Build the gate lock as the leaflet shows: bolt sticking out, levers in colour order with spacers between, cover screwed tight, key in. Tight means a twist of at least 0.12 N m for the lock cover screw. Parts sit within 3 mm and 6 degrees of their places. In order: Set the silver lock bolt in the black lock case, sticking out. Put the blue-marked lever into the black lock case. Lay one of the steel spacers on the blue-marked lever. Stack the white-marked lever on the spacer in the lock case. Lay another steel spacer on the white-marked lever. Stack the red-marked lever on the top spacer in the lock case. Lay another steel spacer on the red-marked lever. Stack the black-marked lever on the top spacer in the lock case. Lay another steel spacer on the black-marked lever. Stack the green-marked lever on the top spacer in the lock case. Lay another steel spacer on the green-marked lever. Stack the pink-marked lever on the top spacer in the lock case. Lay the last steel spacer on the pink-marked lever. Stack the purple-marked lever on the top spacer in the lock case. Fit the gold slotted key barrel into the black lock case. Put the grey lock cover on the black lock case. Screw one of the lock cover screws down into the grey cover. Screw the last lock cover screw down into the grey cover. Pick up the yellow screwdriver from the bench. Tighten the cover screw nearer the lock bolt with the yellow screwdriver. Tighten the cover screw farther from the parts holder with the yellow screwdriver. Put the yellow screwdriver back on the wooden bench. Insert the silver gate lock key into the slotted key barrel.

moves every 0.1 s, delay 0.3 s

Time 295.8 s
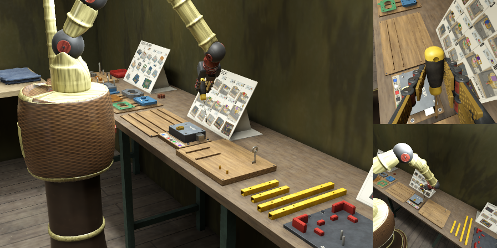C519 R518637771480575563596500529032e459507729

R514516475483479490500
R513519472484479489500
R513520468485479487500
R513522463485479486500
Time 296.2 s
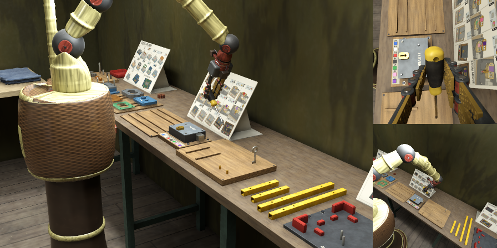C519 R525643762476590536583500555032e463510734

R514523459486479485500
R516524455487479484500
R518525454488479484500
R526524457490480484500
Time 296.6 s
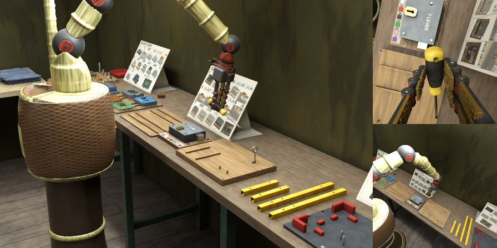C519 R531651750485598514567500575032e463512736

R536522465492482485500
R546516484494487488500
R551510503496491492500
R551504519
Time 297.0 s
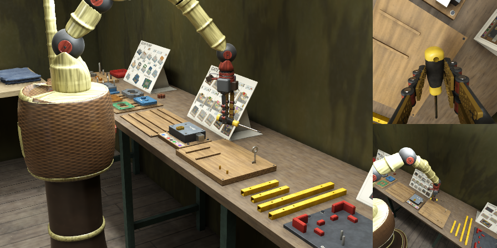C519 R544662732507600497540499592032e466516732

R546503526
R535511523
R523520516
R511530509
